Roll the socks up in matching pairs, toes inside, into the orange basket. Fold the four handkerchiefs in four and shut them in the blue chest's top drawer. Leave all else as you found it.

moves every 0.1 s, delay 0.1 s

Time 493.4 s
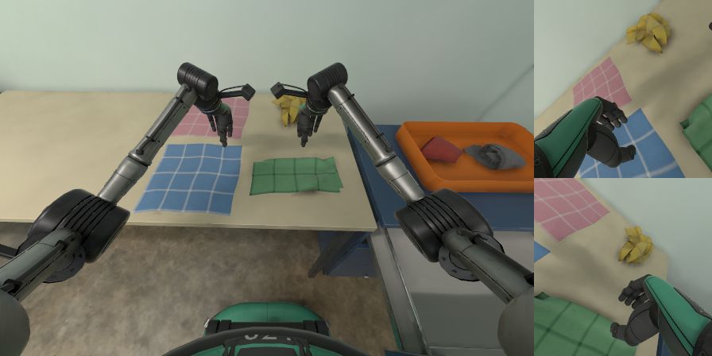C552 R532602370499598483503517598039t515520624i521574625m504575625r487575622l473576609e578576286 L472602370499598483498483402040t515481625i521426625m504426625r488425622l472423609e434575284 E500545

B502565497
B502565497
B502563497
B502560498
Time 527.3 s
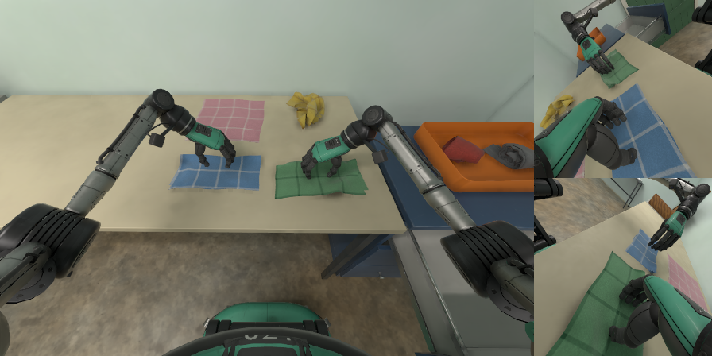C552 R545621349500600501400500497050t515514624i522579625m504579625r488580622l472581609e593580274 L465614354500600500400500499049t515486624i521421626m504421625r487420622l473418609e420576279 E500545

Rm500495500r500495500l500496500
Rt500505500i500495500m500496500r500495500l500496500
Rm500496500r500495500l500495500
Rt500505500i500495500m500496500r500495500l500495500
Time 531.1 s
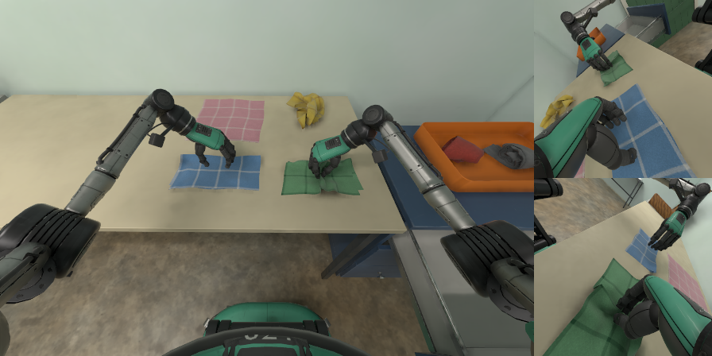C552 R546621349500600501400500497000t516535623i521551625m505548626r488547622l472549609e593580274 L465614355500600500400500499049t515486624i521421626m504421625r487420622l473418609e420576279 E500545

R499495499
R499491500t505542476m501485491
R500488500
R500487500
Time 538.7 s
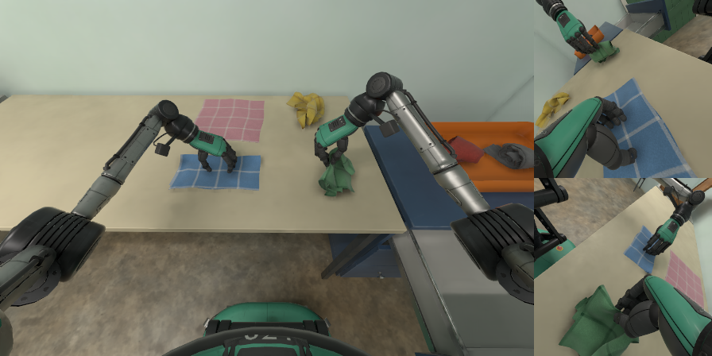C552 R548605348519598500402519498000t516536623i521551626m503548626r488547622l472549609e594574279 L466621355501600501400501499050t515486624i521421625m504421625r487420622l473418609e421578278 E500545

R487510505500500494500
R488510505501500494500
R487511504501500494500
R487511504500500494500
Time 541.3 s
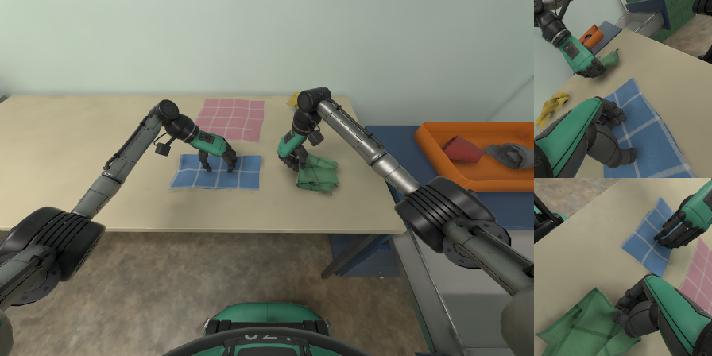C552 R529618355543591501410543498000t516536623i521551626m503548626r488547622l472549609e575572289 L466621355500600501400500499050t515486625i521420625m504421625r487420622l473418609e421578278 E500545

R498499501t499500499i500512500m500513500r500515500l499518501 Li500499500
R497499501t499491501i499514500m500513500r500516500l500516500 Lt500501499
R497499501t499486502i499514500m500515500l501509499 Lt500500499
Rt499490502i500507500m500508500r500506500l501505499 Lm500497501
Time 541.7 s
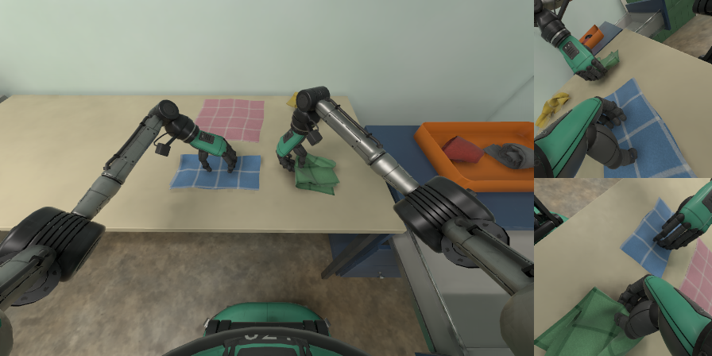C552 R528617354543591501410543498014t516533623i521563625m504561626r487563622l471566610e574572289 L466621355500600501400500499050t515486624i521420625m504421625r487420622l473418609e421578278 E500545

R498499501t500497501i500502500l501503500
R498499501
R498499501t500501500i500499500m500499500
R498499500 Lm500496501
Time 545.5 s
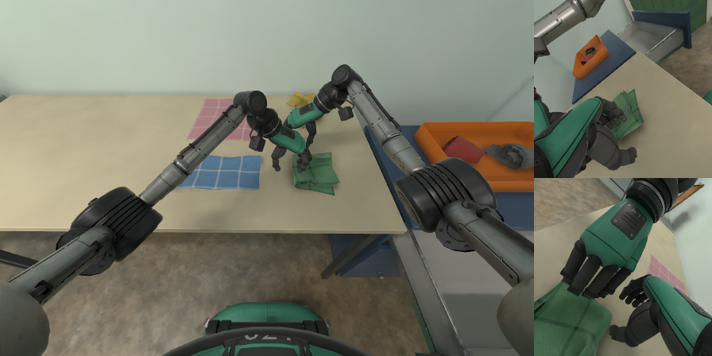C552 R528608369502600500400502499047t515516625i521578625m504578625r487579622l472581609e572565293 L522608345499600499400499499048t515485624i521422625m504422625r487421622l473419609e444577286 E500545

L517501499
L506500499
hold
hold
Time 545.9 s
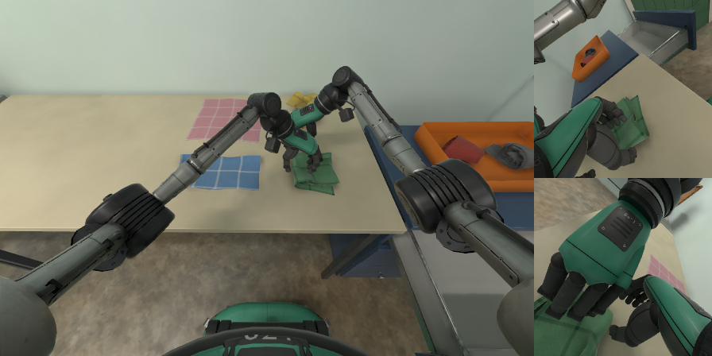C552 R528608369501600500400501499047t515516625i521578625m504578625r487579622l472581609e572566293 L528609345499600500400499499048t515485624i521422625m504422625r487421622l473419609e449576287 E500545

L500500500
hold
L500500500
R499499499
hold
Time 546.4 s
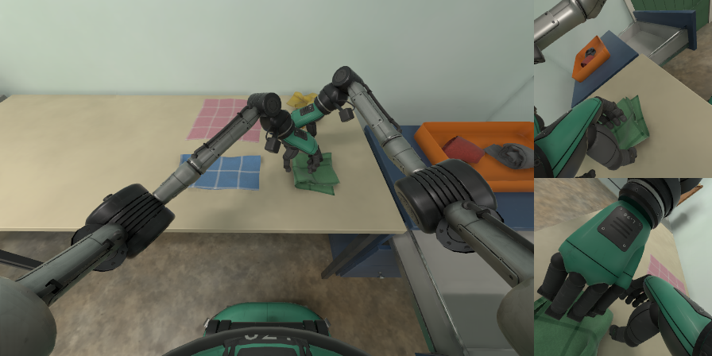C552 R528608369501600500400501499047t515516625i521578625m504578625r487579622l472581609e572566293 L528609345500600500400500499048t515485624i521422625m504422625r487421622l473419609e450576287 E500545

hold
hold
R501504499 L500504500
R501509499 L500509499
R500512499 L500512499
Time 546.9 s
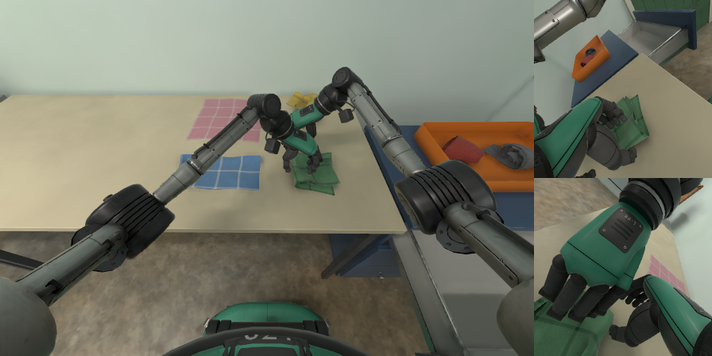C552 R528609369501600500400501499047t515516625i521578625m504578625r487579622l472581609e573566293 L528610345500600500400500499048t515485624i521422625m504422625r487421622l473419609e450576287 E500545

R500512499 L500511500
R500511499 L500510500
R500511499 L500511499
R500511499 L500511499
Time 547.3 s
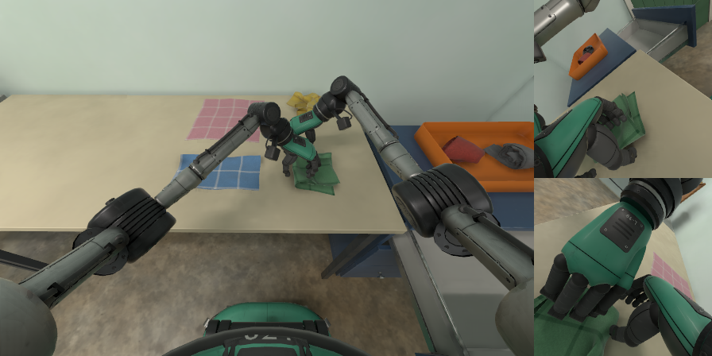C552 R528614369501600500400501499047t515516625i521578625m504578625r487579622l472581609e572567292 L528614345500600500400500499048t515485624i521422625m504422625r487421622l473419609e450577286 E500545

R500511499 L500511499
R500511499 L501511500
R500510499 L500510500
R501507499 L500506499
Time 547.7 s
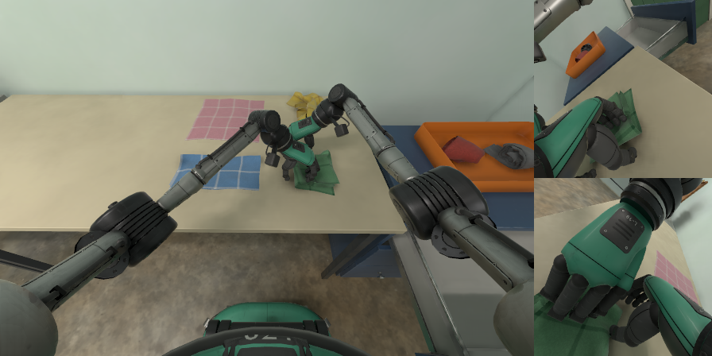C552 R528619368501600500400501499047t515516625i521578625m504578625r487579622l472581609e571568292 L529620345500600500400500499048t515485624i521422625m504422625r487421622l473419609e450579285 E500545

hold
hold
Rt500499500 L500501500
Li501499500
R500501500 L500502500
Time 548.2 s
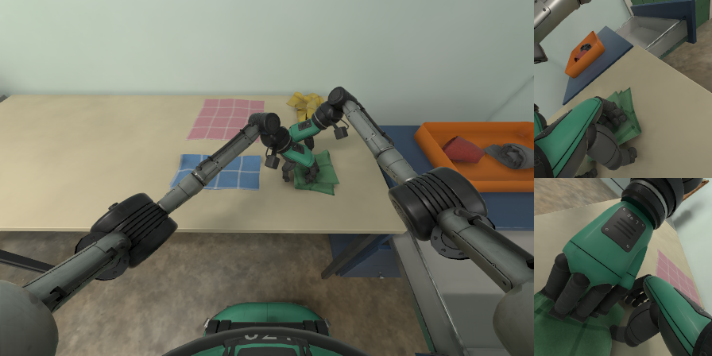C552 R528620368501600500400501499047t515516625i521578625m504578625r487579622l472581609e571569291 L529621344500600500400500499048t515485624i521422625m504422625r487421622l473419609e450579285 E500545

R500503500 L500503500
R500504500 L500504500
R500505500 L500505500
hold
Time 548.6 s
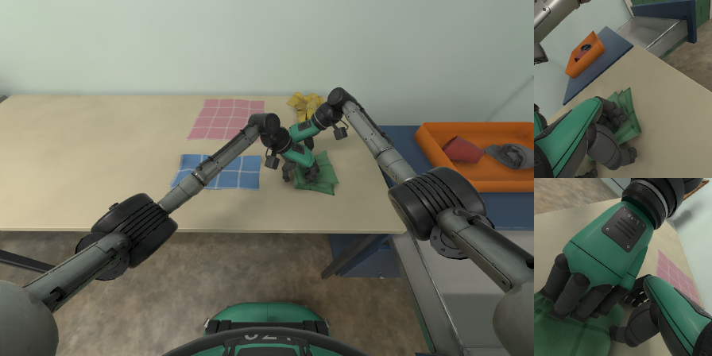C552 R528621369501600500400501499048t515515624i521578625m504578625r487579622l472581609e571569292 L529621345500600500400500499048t515485624i521422625m504422625r487421622l473419609e451579285 E500545

R501506500 L500505500m500499501
L500506500i500499501
Rm500501500
Li500498501
L499506500m500498501
Rm501501500
Li500497500
Lm500498501
Rt500500499 Lm500497501
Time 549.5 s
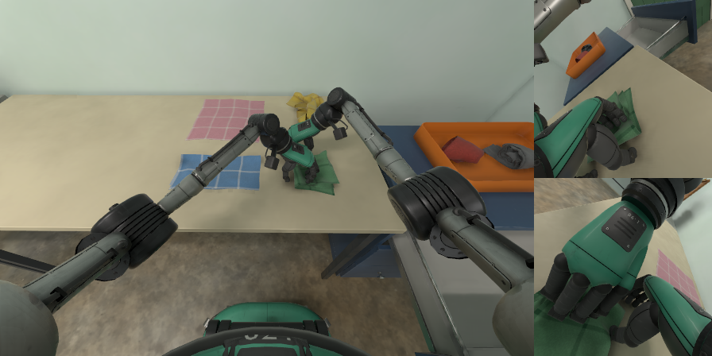C552 R528621369501600500400501499048t515515624i521578625m505579625r487579622l472581609e571569292 L529621345501600500400501499047t515485624i521422625m504422625r487421622l473419609e451579285 E500545

L499505500
L499504500
Rm499500500 L500503500
Rt500501501m499500501 L500503500i500497500
Ri500500501
hold
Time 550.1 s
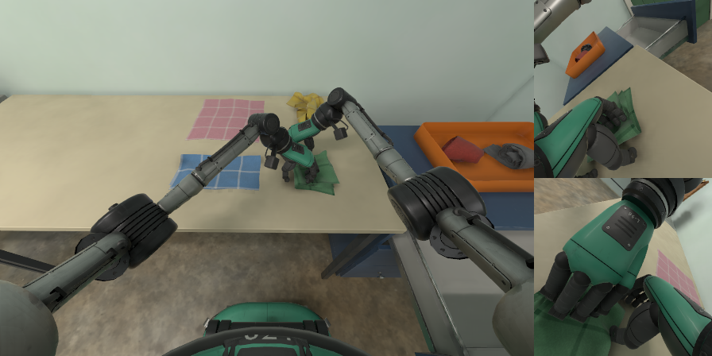C552 R528621369501600500400501499048t515515624i521578625m504578625r487579622l472581609e571569292 L529621345501600500400501499049t515485624i521421625m504422625r487421622l473419609e450579285 E500545

hold
Li501499500
Ri500501500 Lm500498500
L498503500i501500500
L496503500i500500501
L495502501
Ri500501499 L494502501i500502501
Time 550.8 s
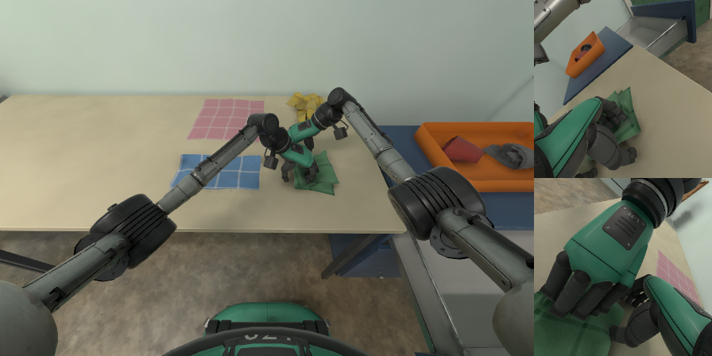C552 R528621369501600500400501499048t515515624i521578626m504578626r487579622l472581609e571569292 L528621345500600500400500499050t515485624i521419625m504420625r487421622l473419609e450579285 E500545

L494502501i500503500m500501500
Rm500500499 L494502501
Ri500499500 L494501502i500504499m500502500
L495501502m500502500
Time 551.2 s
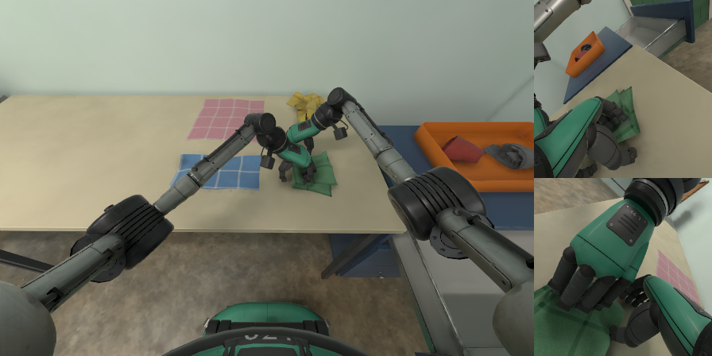C552 R528621369501600500400501499049t515515624i521579625m504579625r487579622l472581609e571569292 L526621345500600500400500499050t515485624i521420626m504420625r487421622l473419609e448580285 E500545

Lm500502500
Rt499501501m500500501
hold
Li499501500
Lm500501500
Rt499500500 L500501501500500502500
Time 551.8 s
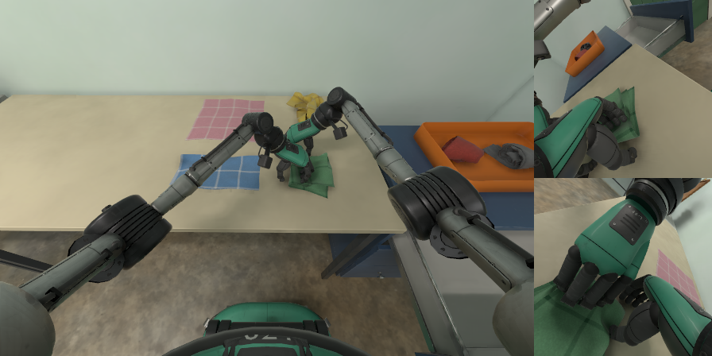C552 R528621369501600500400501499047t515516625i521578625m504578625r487579622l472581609e571569292 L525621345500600500400500499048t515485624i521423625m504421625r487421622l473419609e448580285 E500545

L500500501500500504500i500499500
L501500501500500505500m500501500
Rt499500499 L501500502500500504500
hold
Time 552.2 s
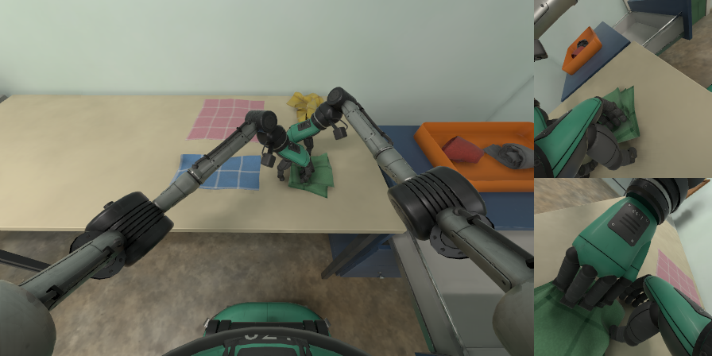C552 R528621369501600500400501499048t515515625i521578625m504578625r487579622l472581609e571569292 L525620345495600500400495499048t515485624i521422625m504422625r487421622l473419609e449579286 E500545

hold
Rt498500500
hold
Rt499504500i500496500m500496500r500495500l500497500 Lt500496500i500503500m500505500r500504500l500505500
Rt500510500i500491500m500491500r500490500l500492500 Lt500491500i500509500m500510500r500510500l500510500
Rt500512500i500489500m500488500r500489499l500489500 Lt500488500i500511500m500511500r500511500l500511500
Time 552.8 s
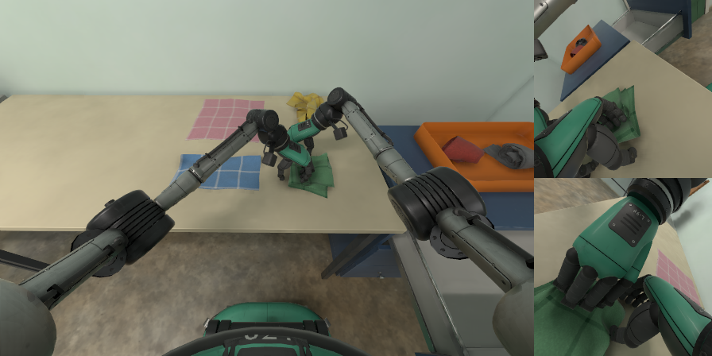C552 R528621369501600500400501499048t515515624i521578625m504578625r487579622l472581609e571569292 L525620345494600500400494499048t515485624i521422625m504422625r487421622l473419609e449578286 E500545

R500506499t500507500i500498500m500499500r500496499l500495500 Lt500492499i500503499m500501499r500505500l500505500
Rt502523495i500491498m500496499r500497500l500496500 Lt500502500i501500500m500501500r500501500
Rt504539486i499482495m500492497r500497500l500496500 Lt500499500i500502500m500502500r500501500l500501500
Rt505542481i499478493m500488496 Lt500492499i500504500m500503500r500504500l500503500
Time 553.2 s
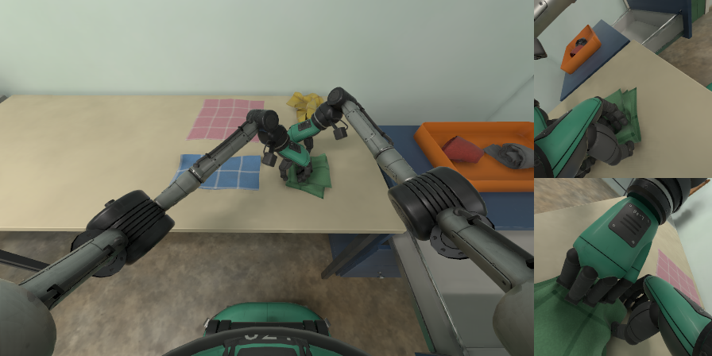C552 R528621369501600500400501499029t515525624i521568625m504570625r487568621l472571610e571569292 L525620345494600500400494499029t515475624i521430625m504430625r487431622l472430609e449578286 E500545

Rt503525487m501490497r500495500l500495500 Lt502474492i499513497m500507498l500504500
Rt501513495i500489497m501493499r500494500l500495500 Lt504464485i499519494m501511496r500504500l500504500
Rt501506499i500492499m500496500l500495500 Lt503475489i500514495r500504500l500504500
Rt501511496i499488497m500494499r500496500l500496500 Lt503482491i500514495m500508498r500505500l500505500
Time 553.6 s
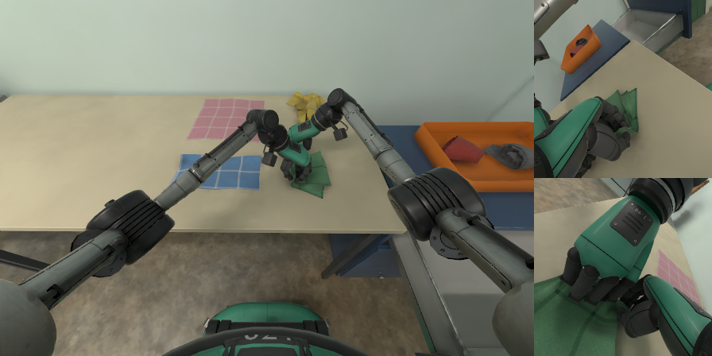C552 R528621368501600500400501499000t517546618i521559623m505562623r487562622l472564610e571569292 L525620345494600500400494499000t516455618i520440623m504438623r487435622l472434609e449578286 E500545

Rt503525486i499480492m500489496r500496500l500496500 Lt503478488i499518493m500509497r500504500l500504500
Rt504527484i499479491m500488496r500496500l501496500 Lt504477487i499519493m500510497r500503500l500504500
Lt504476486i499521492m500510496r500503500l500503500
Rt503527483i497478490m501488495r500498500l500498500 Lt504476485i500522491m500511496r500503500l500503500
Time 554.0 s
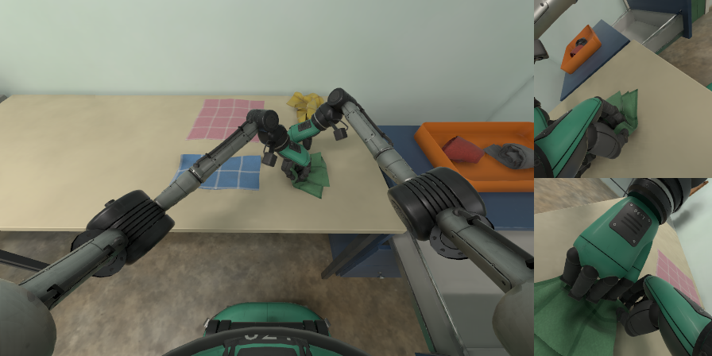C552 R528621368500600500400500499000t518546620i523559624m504560624r487557622l472559610e571569292 L525620345494600500400494499000t516452618i520439624m504441624r487441622l472439609e449578286 E500545

Rt503528483r500498500l500498500 Lt504475485i500523491m501511496r500503500l500503500
Ri498477490m501488495 Lt504474484i498523490m501512495r500503500
Rt504528483i500476490 Lt505475485i492517492m501513495r500504499l500503500
Rr500499500 Li493515493r500504499
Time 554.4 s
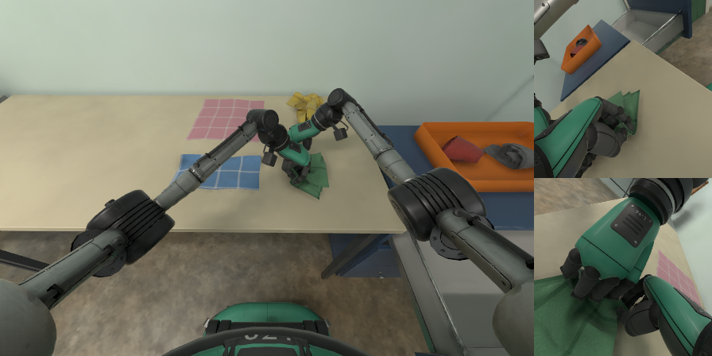C552 R528621368500600500400500499000t516546619i519559625m504559625r487554622l472556610e571569292 L525620346494600500400494499000t514449618i527448623m504441625r487443622l472442609e449578286 E500545

Rt505529482m500488494l500499500 Li496518492m502515494r500504499l500503500
Ri500475489m500487494r500499500 Lt508476485i496519491r501505499
Lt507475484m502516493
Rt504530482r500499500l500499500 Ll501502500
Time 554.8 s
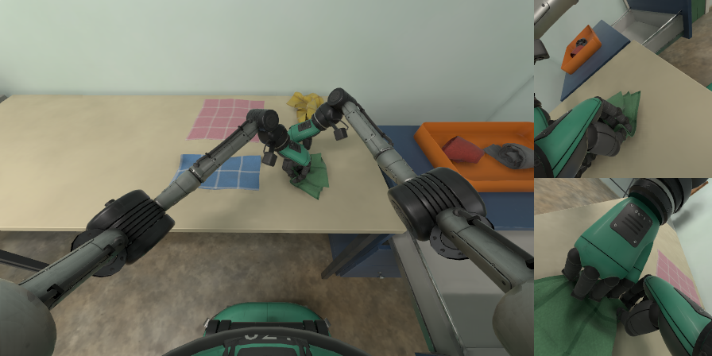C552 R528621368500600500400500499000t517546620i520559625m503558625r487553622l472555610e571569292 L525620345494600500400494499000t513449618i524447624m503441626r487444623l472445609e449578286 E500545

Li498520490
Rr500499500 Lt509475484
hold
Ri499474488m502487494l500499500
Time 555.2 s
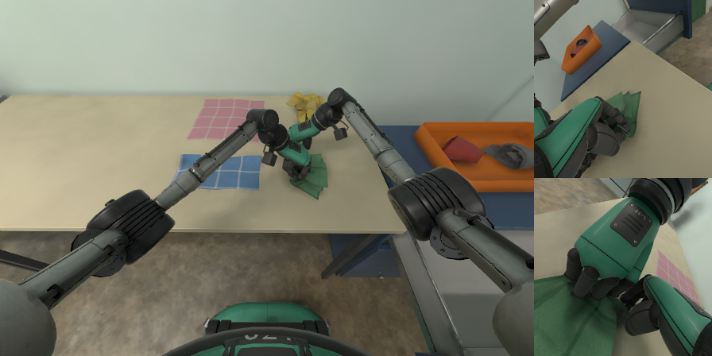C552 R528621368500600500400500499000t517546620i520559625m503558625r487552622l472555610e571569292 L525620346494600500400494499000t511449618i521446624m504440626r487445623l472447609e449578286 E500545

Lm501517492
Lt509474484
Rt503531481 Lr500504499
Rt503531481
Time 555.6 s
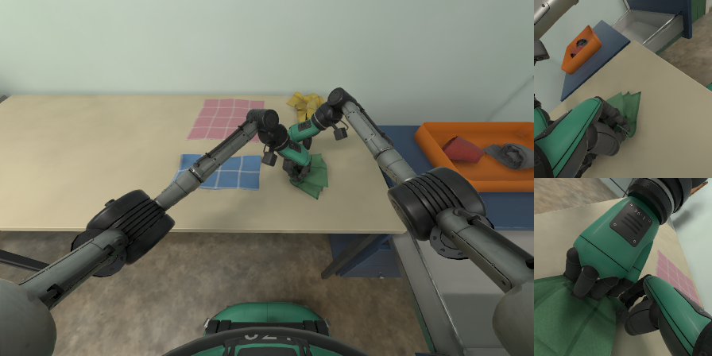C552 R528621368500600500400500499000t518546620i522559625m505559625r487552622l472554610e571569292 L525620345494600500400494499000t511449618i521446624m503440626r487445623l473447609e449578286 E500545

L499502500i499522489r500505499
Rm499486494r500499500 Ll500501500
Lr502510495
R501502499 L500498500t509474483m502518492r502510496
R501497499 L500494500500500500500r502510496
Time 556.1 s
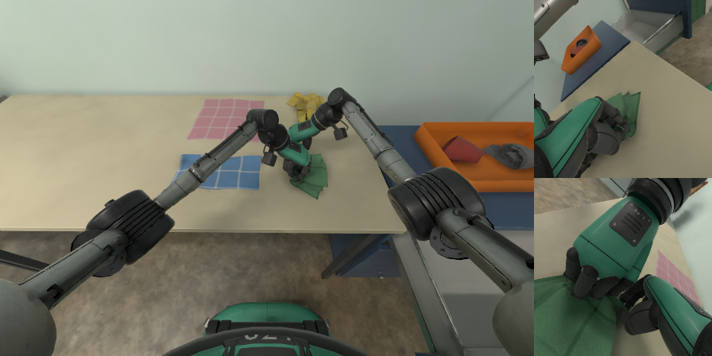C552 R528621369500600500400500499000t518546620i522559626m503558625r487551622l472554610e571569292 L525620345494600500400494500000t511449618i521445625m503440627r486446623l472447609e449578286 E500545

R501492500i497473488m502486494l500499500 L500490500500500499500r502509496
R500488500t503531480m502486493 L500488500500500498500t510473483l500501500
R500487500t503532480r500499500 L500488499500500498500
R500488500 L500488499
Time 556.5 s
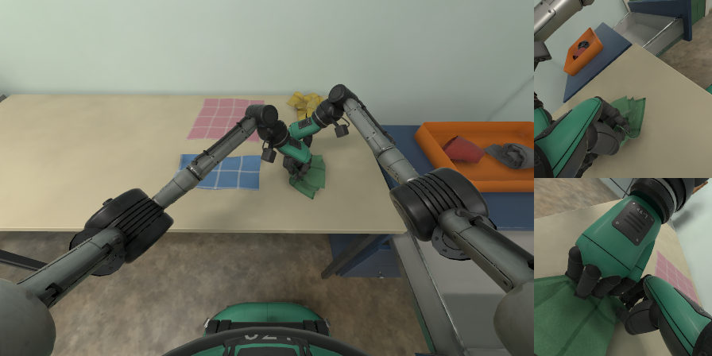C552 R528618368501600500400501499000t518546621i522559626m504558626r487551622l472553610e572569291 L525617345496600500400496500000t511449618i521446625m502441627r487448623l473448610e449577286 E500545

R500488501500501500500i498472487 L500488500500500499500
R500488501m501486493l500499500 L501489500500500498500i498523489
R500488500 L501489500500500498500
R500487500 L501488499500500498500m503518491
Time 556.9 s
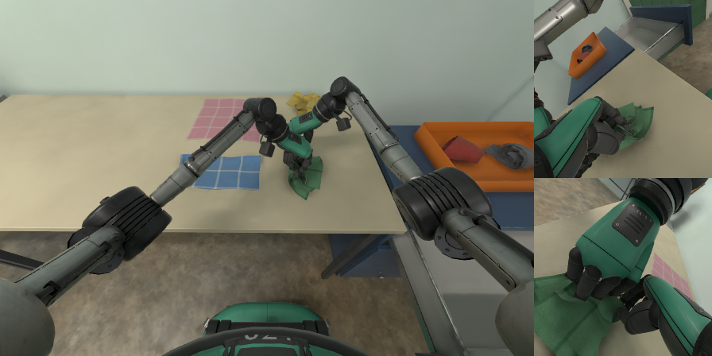C552 R528613368501600500400501500000t517546621i520560626m503557626r487550622l472552610e573568291 L525612345498600500400498500000t511448619i521446625m502441627r487448623l472448610e448577287 E500545

R500484500 L501484499t510472482l500501500
R499480500 L501481498m503518491
R499478500 L501478498
R499477500 L501478498
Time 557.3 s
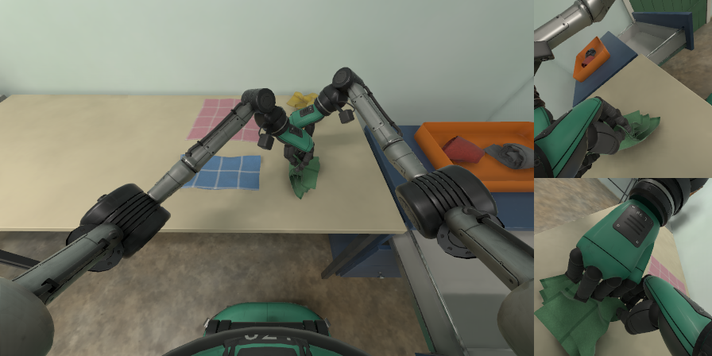C552 R528607367501600500400501500000t517546621i520560626m503557626r487550622l472552610e574567292 L525606345500600500400500500000t511448619i522448625m501441627r487449622l472448610e448575287 E500545

R499477499 L502479498
R499478499 L502479498
R499478499 L502479498
R498478500 L502478498
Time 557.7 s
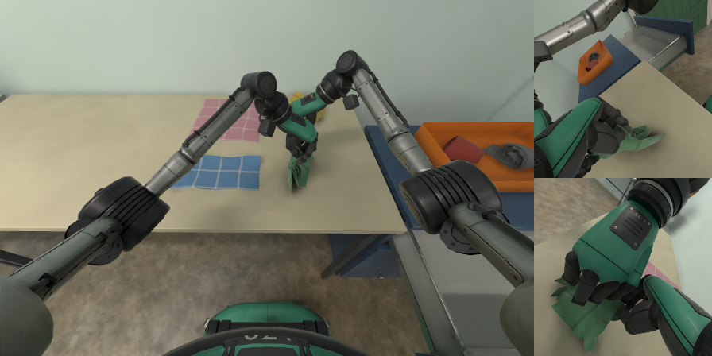C552 R527599367501600500400501500000t517546621i520559626m503557626r487550622l472552610e574566292 L526598345500600500400500500000t511448619i522448624m501441627r488449622l472449610e448573289 E500545

R498477500 L502478498
R498478499 L501479498
R498477499 L501479498
R499478499 L502480498
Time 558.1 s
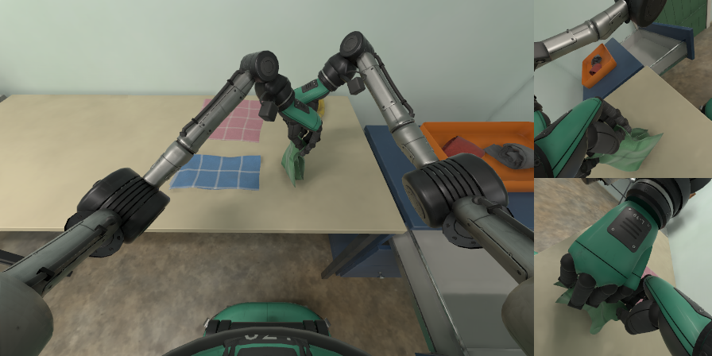C552 R527589366501600500400501500000t517546621i520559626m503557626r487550622l472552610e575563294 L526588344500600500400500500000t511448619i522448624m501441627r488449622l472449610e449570291 E500545

R499485500 L501486498
hold
hold
hold
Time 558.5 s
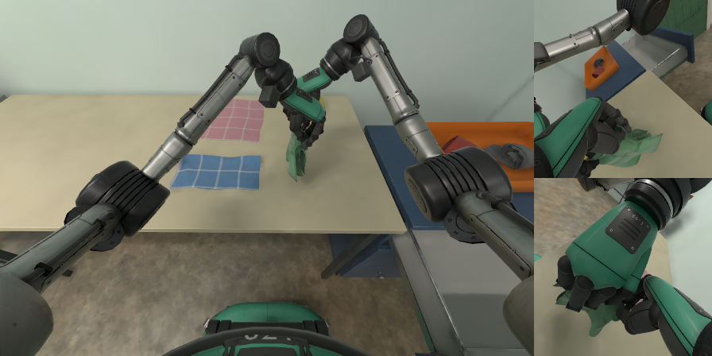C552 R527583366501600500400501500000t517546621i520559626m503557626r487550622l472552610e575561295 L527583344500600500400500500000t511448619i522448624m501441627r488449622l473449610e449568293 E500545

hold
L501500499
hold
hold
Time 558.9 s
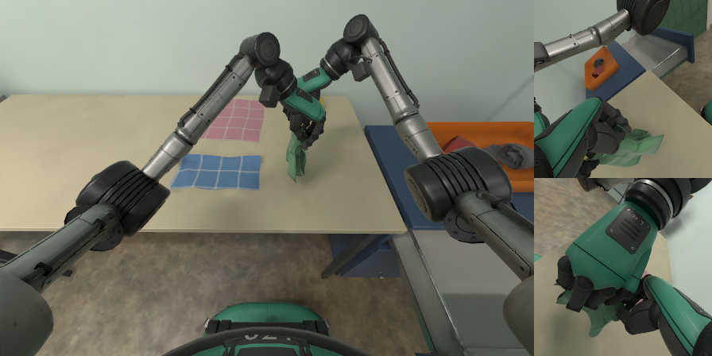C552 R527583366501600500400501500000t517546621i520559626m503557626r487550622l472552610e575561295 L527583344500600500400500500000t511448619i522448624m501441627r488449622l473449610e449568293 E500545

hold
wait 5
B496497500
B488492500
B480486500
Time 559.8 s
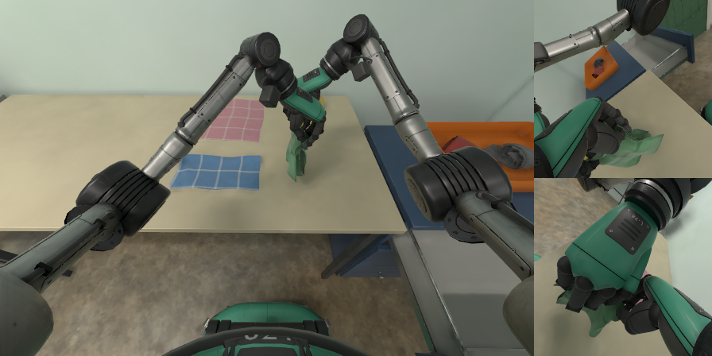C552 R527584366501600500400501500000t517546621i520559626m503557626r487550622l472552610e575561294 L527583343500600500400500500000t511448619i522448624m501441627r488449622l473449610e450567292 E500545

B472481500
B465477501
B460473501
B456470501
